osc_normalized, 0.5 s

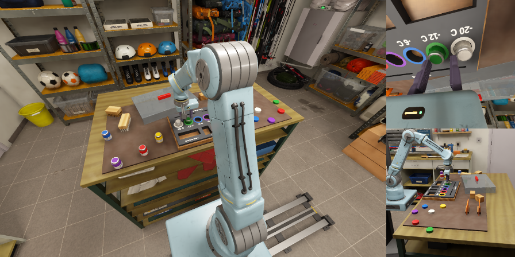R 543 18 75, 0 0 -100, -2 100 0, 39. Base. Camera 16 156 545, 66 -24 -71, -35 -94 0

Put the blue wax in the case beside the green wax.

[0.063, 0.691, 0.087, -0.001, -0.003, 0.357, -0.28, 0.000, 0.000, 0.000]
